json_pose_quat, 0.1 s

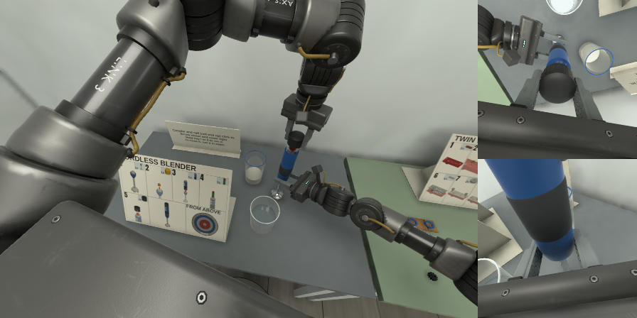R 549 20 151, 37 86 -34, 92 -40 0, 43. L 544 14 358, -1 0 -100, 30 95 0, 44. Base. Head 22 50. Camera 123 28 727, 59 24 -77, 37 -93 0
{"right": {"position": [0.549, 0.020, 0.151], "rotation": [0.316, -0.685, -0.449, -0.479], "gripper": 0.043}, "left": {"position": [0.544, 0.014, 0.358], "rotation": [0.003, -0.152, -0.988, 0.001], "gripper": 0.044}, "base": [0.000, 0.000, 0.000], "head": [0.383, 0.874]}

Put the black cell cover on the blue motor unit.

{"right": {"rotation": [0.316, -0.685, -0.449, -0.480], "gripper": 0.034}, "left": {"position": [0.547, 0.015, 0.354], "rotation": [0.000, -0.142, -0.990, 0.000], "gripper": 0.034}, "head": [0.382, 0.874]}
